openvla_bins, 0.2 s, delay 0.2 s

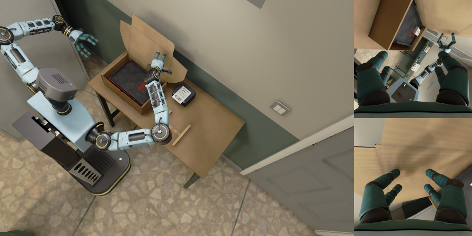R -96 -341 1417, 16 -61 78, -19 75 63, 50, tips 19 -33 132, 19 33 131, -19 33 131, -19 -33 131. L -517 -418 1455, 76 58 30, 62 -49 -61, 99, tips 19 58 131, 19 -57 131, -19 -58 131, -19 57 131. Base. Camera 1486, 10 -38 -92

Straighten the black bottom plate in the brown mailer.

133 123 133 122 127 131 114 128 128 127 128 128 128 128 128 128 128 128 128 134 120 111 119 124 131 228 128 128 128 128 128 128 128 128 128 128 128 128 128 128 128
